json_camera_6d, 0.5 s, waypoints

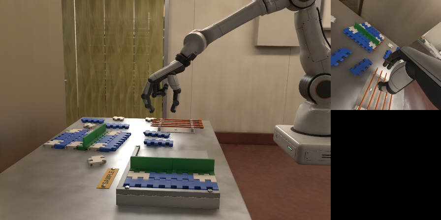R -12 -9 1222, 1 98 18, -100 -1 7, 64, tips 21 24 177, 33 109 178, 9 109 178, -14 57 94, -30 55 85. Base. Camera 315, 2 -98 -19
{"arm": {"position": [-0.012, -0.009, 1.222], "rotation": [-0.066, 0.181, -0.981, -0.998, -0.005, 0.066], "gripper": 0.064, "thumb": [0.021, 0.024, 0.177], "index": [0.033, 0.109, 0.178], "middle": [0.009, 0.109, 0.178], "ring": [-0.014, 0.057, 0.094], "little": [-0.030, 0.055, 0.085]}, "base": [0.000, 0.000, 0.000]}

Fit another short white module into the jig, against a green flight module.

{"arm": {"position": [-0.059, 0.000, 1.378], "rotation": [-0.083, 0.191, -0.978, -0.996, -0.028, 0.079], "gripper": 0.064, "thumb": [0.021, 0.024, 0.177], "index": [0.033, 0.109, 0.178], "middle": [0.009, 0.108, 0.178], "ring": [-0.014, 0.058, 0.094], "little": [-0.029, 0.055, 0.085]}, "base": [0.000, 0.000, 0.000]}
